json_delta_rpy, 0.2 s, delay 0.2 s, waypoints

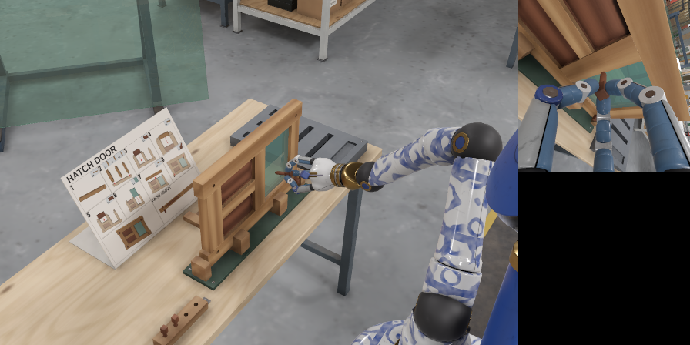R 579 -270 219, 92 -4 -39, 16 -88 45, 10, tips 0 -15 146, 10 5 145, -11 6 146. Base. Camera -73 875 1286, 43 -65 -63, -84 -55 0

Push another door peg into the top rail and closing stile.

{"arm": {"position": {"x": -0.9, "y": -103.2, "z": 22.2}, "rotation": {"roll": -0.7, "pitch": -12.9, "yaw": 0.0}, "grip": 0.00, "thumb": {"thumb_x": -1.0, "thumb_y": 14.5, "thumb_z": -7.5}, "index": {"index_x": -10.9, "index_y": -5.8, "index_z": -6.5}, "middle": {"middle_x": 15.9, "middle_y": -16.1, "middle_z": -12.0}}, "base": {"forward": -0.2, "left": 0.0, "turn_left": 0.0}}
